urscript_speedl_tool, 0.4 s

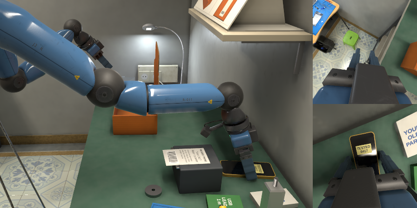R 268 524 783, 34 94 -2, -8 0 -100, 87. L -215 422 1416, 57 78 26, 41 1 -91, 30. Base. Camera 542, 1 40 92, 100 -1 0

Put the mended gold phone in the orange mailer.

speedl(in_tool([0.000, 0.000, 0.001, 0.00, 0.00, 0.00]), a=5) # right
rq_move(34) # right
speedl(in_tool([0.000, 0.000, 0.000, 0.00, 0.00, 0.00]), a=5) # left
rq_move(175) # left
set_base([0.000, 0.000, 0.000])
